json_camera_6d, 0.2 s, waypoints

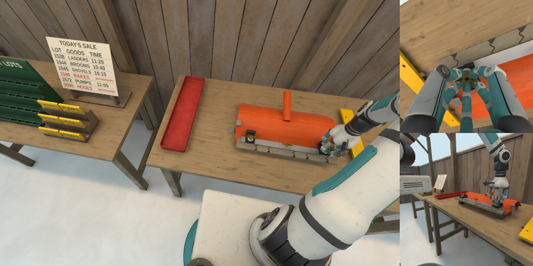R 580 67 816, 0 52 85, -6 -85 52, 9, tips 0 -19 146, 19 -6 143, 8 8 147, -4 7 146, -9 -3 147. Base. Camera 833, 0 -53 -85
{"arm": {"position": [0.580, 0.067, 0.816], "rotation": [-0.998, 0.053, -0.027, -0.059, -0.851, 0.522], "gripper": 0.009, "thumb": [0.000, -0.019, 0.146], "index": [0.019, -0.006, 0.143], "middle": [0.008, 0.008, 0.147], "ring": [-0.004, 0.007, 0.146], "little": [-0.009, -0.003, 0.147]}, "base": [0.000, 0.000, 0.000]}

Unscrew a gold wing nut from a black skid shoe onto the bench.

{"arm": {"position": [0.576, 0.068, 0.814], "rotation": [-0.871, 0.417, -0.258, -0.491, -0.738, 0.463], "gripper": 0.000, "thumb": [0.000, -0.008, 0.140], "index": [0.011, -0.006, 0.139], "middle": [-0.005, -0.008, 0.135], "ring": [0.005, -0.008, 0.134], "little": [0.012, 0.003, 0.133]}, "base": [0.000, 0.000, 0.000]}
